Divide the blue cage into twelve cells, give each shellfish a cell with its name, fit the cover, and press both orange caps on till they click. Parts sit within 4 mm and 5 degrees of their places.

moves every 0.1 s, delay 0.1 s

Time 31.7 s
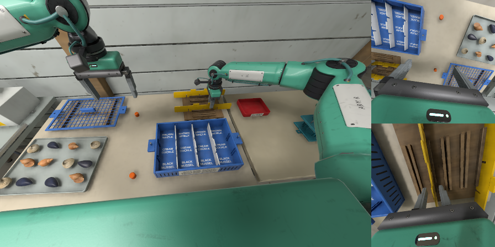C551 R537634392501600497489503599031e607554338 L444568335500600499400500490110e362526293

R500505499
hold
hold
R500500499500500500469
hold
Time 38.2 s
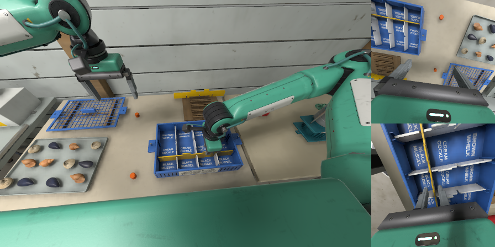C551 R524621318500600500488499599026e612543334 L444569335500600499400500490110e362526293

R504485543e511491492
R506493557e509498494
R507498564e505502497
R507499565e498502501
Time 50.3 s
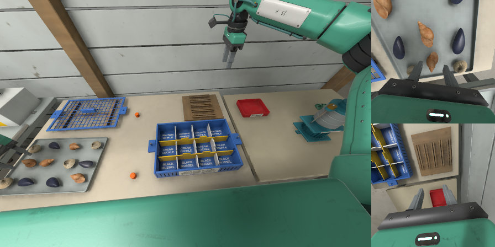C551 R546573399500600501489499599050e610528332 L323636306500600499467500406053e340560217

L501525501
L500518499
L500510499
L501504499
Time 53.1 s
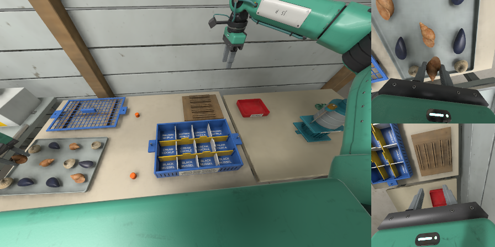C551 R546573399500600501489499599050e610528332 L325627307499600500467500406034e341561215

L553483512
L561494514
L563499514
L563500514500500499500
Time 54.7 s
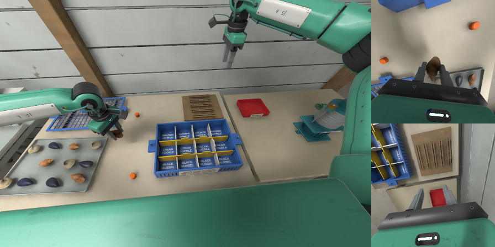C551 R546573399500600501489499599050e610528331 L435619333499600500467499405034e355546290

L563499514500500499500e543496554
L562499514500500499500e548496550
L561501514e549498545
L558502513e549500539
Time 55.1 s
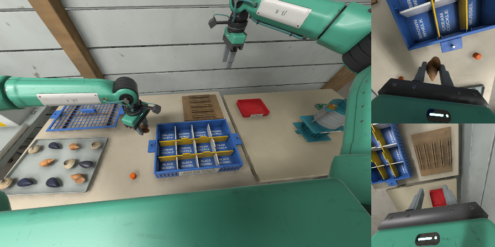C551 R546573399500600501489499599050e610528331 L462619340499600499468499405034e376544313

L546506510
L531510506
L515511503
L504509500
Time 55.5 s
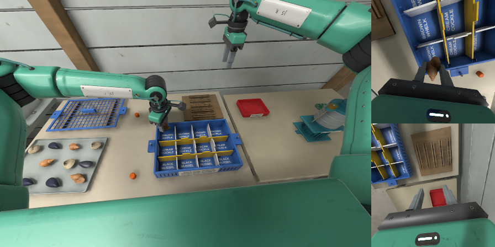C551 R546573399500600501489499599050e610528331 L477622343499600499468499405034e389547322

hold
hold
hold
hold
L499501500
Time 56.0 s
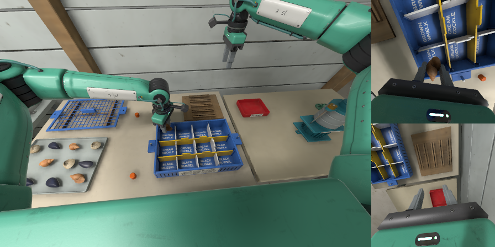C551 R546573399500600501489499599050e610528331 L477623343500600500468500405034e389547323

L499504499
L498509496
L498518496
L499528498
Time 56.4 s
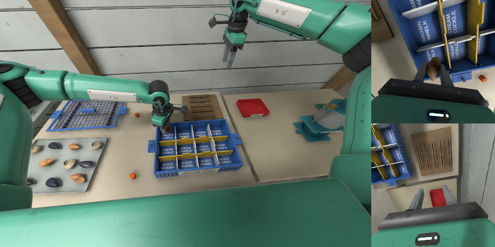C551 R546573399500600501489499599050e610528331 L476628342500600500468499405034e389550323

L500532499
L499530499501501500500
L500523499
L500515499
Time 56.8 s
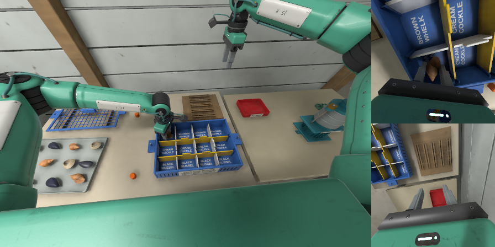C551 R546573399500600501489499599050e610528331 L476640342500600500467500406034e390557323

L500507499500500500510
L500503499
hold
hold
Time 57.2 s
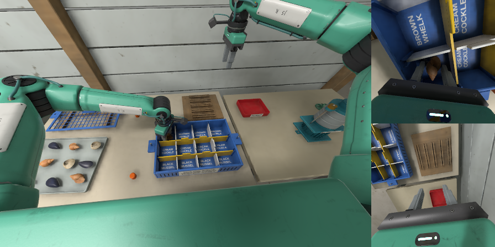C551 R546573399500600501489499599050e610528331 L476642342500600500467500406044e390558324

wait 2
L500492499
L500481499e497486498
L500466499e497477498
L499456499
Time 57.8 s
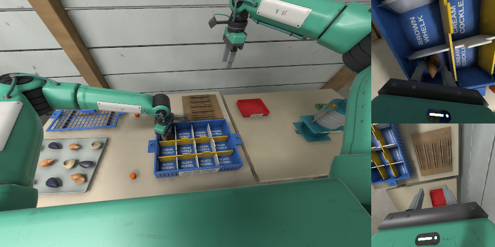C551 R546573399500600501489499599050e610528331 L476634342500600500467500406044e389553323

L494459497500499500500
L486470493500499500504
L470481487500499500500
L453490481500498500500
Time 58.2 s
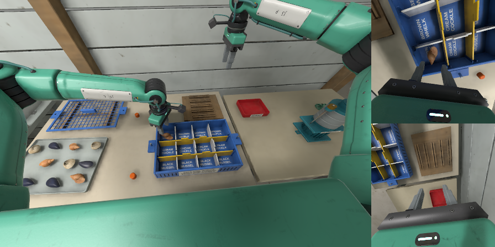C551 R546573399500600501489499599050e610528331 L472620341500600500468500405044e381545317

L443497477500498500500e449497458
L440501475500498500500e451499452
L441502475499497500500
L440502476
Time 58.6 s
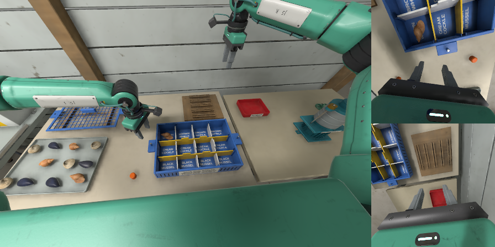C551 R546572399500600501489499599050e610528331 L444618329501600500472501404048e359545296

L440503476500498501500
L440503475500497501500
L440503475e470510428
L440503475500498500500e477510425
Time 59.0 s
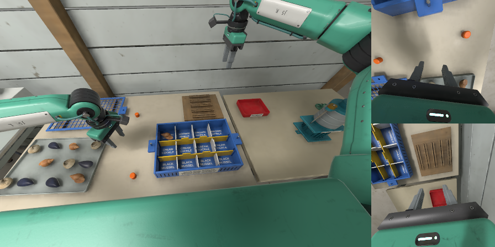C551 R546572399500600501489499599050e610528331 L421619320501600500475501403048e343550265

L441502476500497501500e483515427
L441502476499497501500e490516429
L440502476499497501500e497515430
L440502476e502516432
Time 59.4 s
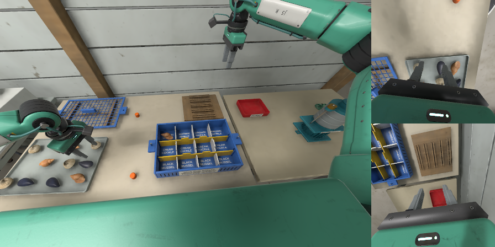C551 R546573399500600501489499599050e610528331 L395620310501600500478500402048e338557232

L440502476500498501500e507517439
L440502476500497500500
L441502476500497500500
L441502476500498501500
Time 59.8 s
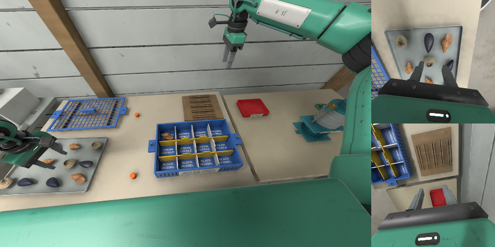C551 R546573399500600501489499599050e610528332 L365621298501600501483501402048e343563207

L441503477500498501500e512510467
L442504477499497501500e510508476
L447508479e508505481
L457512483500498501500e506504487
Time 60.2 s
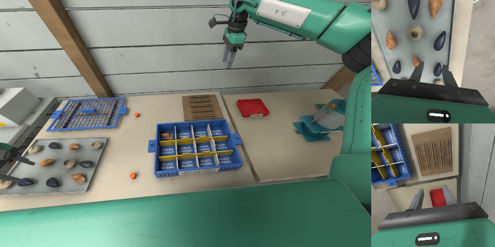C551 R546573399500600501489499599050e610528332 L340623288501600500486500401048e348567195

L475518490
L491521497
L499517500
L500510500
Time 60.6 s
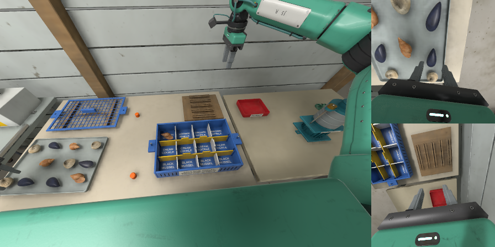C551 R546573399500600501489499599050e610528332 L334630285500600500487500401048e348567194

hold
hold
hold
L500508502
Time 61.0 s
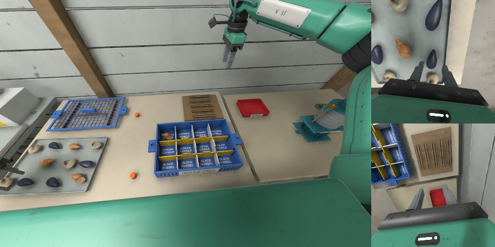C551 R546573399500600501489499599050e610528332 L333631285500600500487500401048e348566194

L499517503500499500500
L499523502e497500507
L501525500e498502505
L501518500
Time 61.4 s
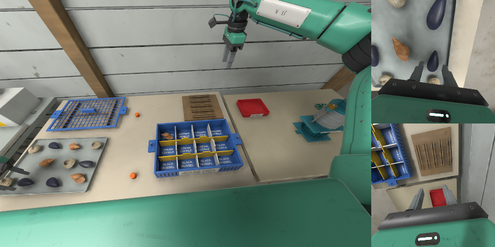C551 R546573399500600501489499599050e610528332 L333640286500600500488500401048e347566196

L501510499
L501505499
hold
hold
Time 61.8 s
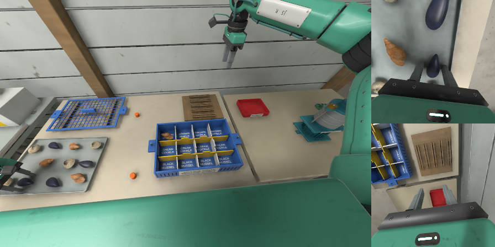C551 R546572399500600501489499599050e610528332 L333643286500600500488500401048e347566197

L500500499500500500481
hold
hold
hold
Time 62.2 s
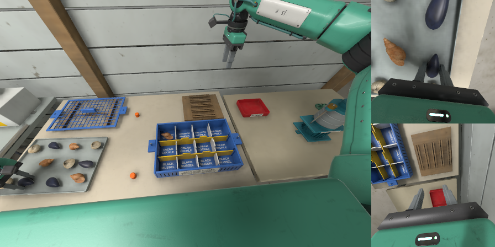C551 R546572399500600501489499599050e610528332 L333643286500600500488500401033e347566197

hold
L501500500500500500495
hold
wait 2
L500491499
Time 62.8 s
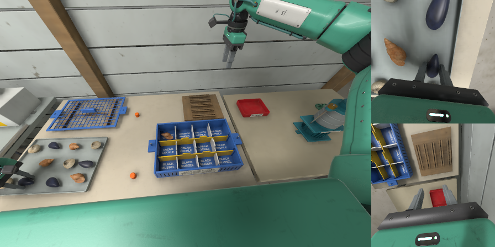C551 R546572399500600501489499599050e610528332 L333643286500600500488500401032e347566197

L501480499
L503466499e503502493
L508455499500501500500e503503494
L525458501500503500500e502503496
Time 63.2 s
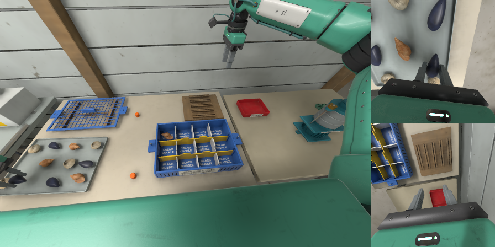C551 R546572399500600501489499599050e610528332 L335629286500600500487500401032e348566194

L542469504500505500500e500502500
L555484506500507500500e497498507
L563495506500508500500e495496511
L566499506500509500500e493497518
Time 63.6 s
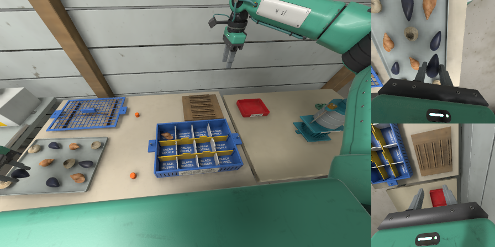C551 R546573399500600501489499599050e610528332 L357620289499600500478500403032e347566196

L566499506500509499500e490493524
L566500506500508499500e488491532
L566500508500508499500e486490542
L562499514500508499500
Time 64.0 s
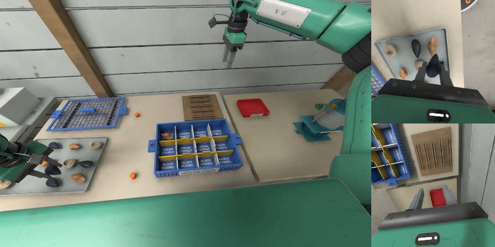C551 R546572399500600501489499599050e610528332 L389619293499600500464500407032e342563210

L558499521500508499500
L559500526500509499500
L562500528500509499500
L568500524500508500500e513476601
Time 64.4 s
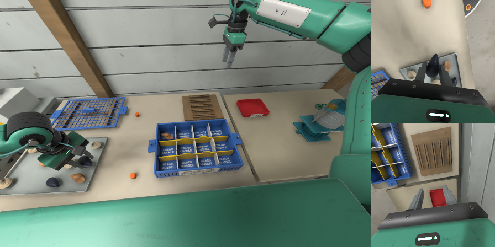C551 R546573399500600501489499599050e610528331 L411619303500600500453500411032e339554246

L574499519501508500500e527477604
L577499510501508499500e540481600
L577500502500508499500e548487593
L574500493500509499500e557491584
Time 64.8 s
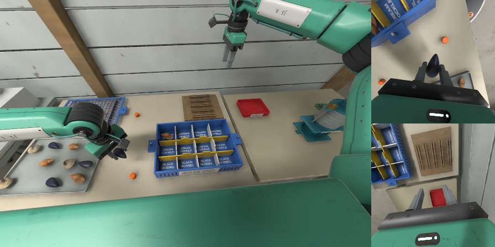C551 R546573399500600501488499599050e610528331 L447619308499600500442499419032e354546290

L570500487500509499500e562494573
L565500485500508499500e564496562
L558502486500508499500e563500550
L547507493500506499500e552504537
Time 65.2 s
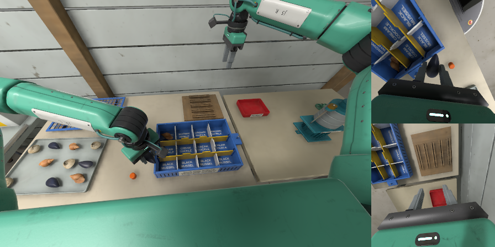C551 R546572399500600501489499599050e610528331 L471618302499600500433500426032e382543318

L534511499500504499500
L518511501
L506509500
L500505499
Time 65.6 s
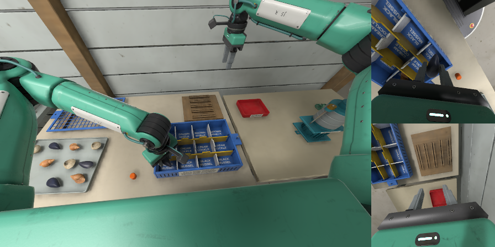C551 R546573399500600501488499599050e610528331 L480623302500600500431500428032e392547324

hold
hold
hold
L499507500
L498516500500501500500
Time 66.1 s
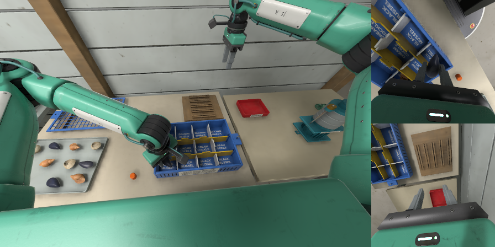C551 R546573399500600501489499599050e610528331 L480625303500600500431500428032e392548325

L498526499
L499533499
L500533499
L500529499e504516502
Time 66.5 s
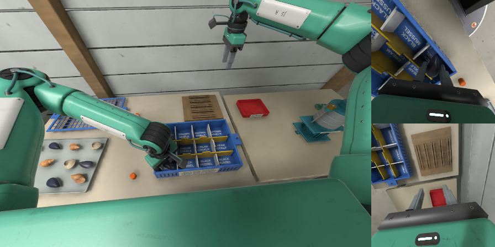C551 R546573399500600501489499599050e610528331 L479638302500600500430500429032e393558325

Re498501501 L500520499e504510502
L500511499500500500510
R499499499500500500500 L500505499500500500505
hold
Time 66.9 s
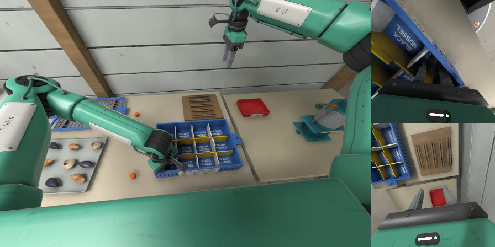C551 R546573399500600500489500599050e610528331 L479643302500600500430500429042e394560326

hold
hold
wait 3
L499501499
hold
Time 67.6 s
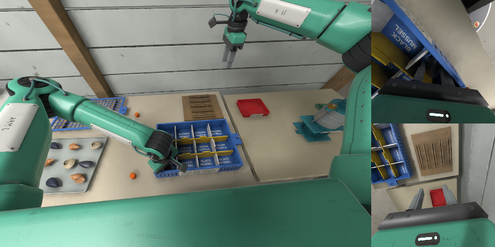C551 R546573399500600500489500599050e610528331 L479643302500600500430500429037e394560326

hold
hold
L500492499
L500482499
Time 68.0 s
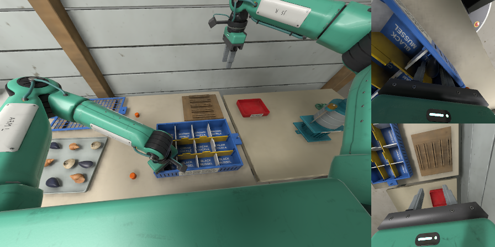C551 R546573399500600500489500599050e610528331 L479641302500600500430500429037e394559325

L500467499
L500456499
L496458499
L489467500500499500500
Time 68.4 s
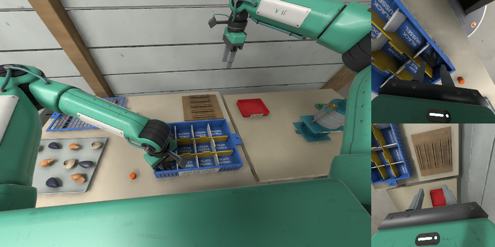C551 R546573399500600500489500599050e610528331 L478623302500600500430500429037e391548324

L470478503500497500500e466482476
L452488506500496500524e445489461
L441496509500496500500e435498448
L438500512500495500500e438503440
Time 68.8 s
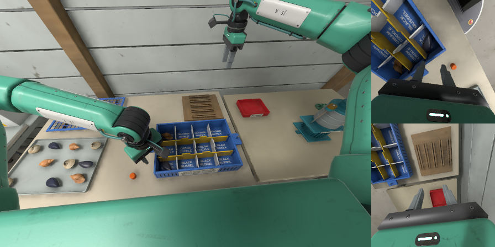C551 R546573399500600500489500599050e610528331 L457618306500600500434500425061e370544308

L437502511500495501500e444506435
L436502507500495501500e451508430
L436502504500495501500e458510427
L436502504500495501500e466512427
